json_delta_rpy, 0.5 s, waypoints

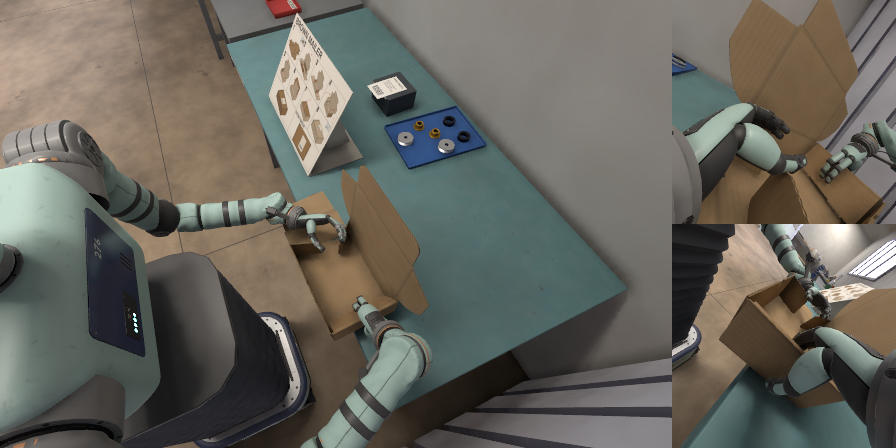R 435 -121 817, 0 10 -100, -2 100 10, 44, tips 13 20 104, 18 75 105, 3 77 106. L 434 81 860, 2 -100 -4, -98 -1 -18, 39, tips 17 -16 104, 18 -67 105, 4 -68 105. Base. Camera 323 -265 1589, 17 47 -87, 92 -39 -3

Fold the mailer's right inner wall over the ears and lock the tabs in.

{"right": {"position": {"x": 0.0, "y": -3.6, "z": -0.9}, "rotation": {"roll": -0.5, "pitch": 0.1, "yaw": 0.0}, "grip": 0.47, "thumb": {"thumb_x": -0.4, "thumb_y": 5.6, "thumb_z": 0.0}, "index": {"index_x": 0.0, "index_y": -1.9, "index_z": 0.2}, "middle": {"middle_x": 0.0, "middle_y": -0.4, "middle_z": -0.4}}, "left": {"position": {"x": -1.2, "y": 0.0, "z": -3.0}, "rotation": {"roll": -0.2, "pitch": 0.1, "yaw": -0.1}, "grip": 0.52, "thumb": {"thumb_x": -4.0, "thumb_y": 3.3, "thumb_z": -0.1}, "index": {"index_x": 0.0, "index_y": 0.1, "index_z": -0.1}, "middle": {"middle_x": -0.9, "middle_y": 1.2, "middle_z": -0.1}}, "base": {"forward": 0.1, "left": 0.0, "turn_left": 0.0}}
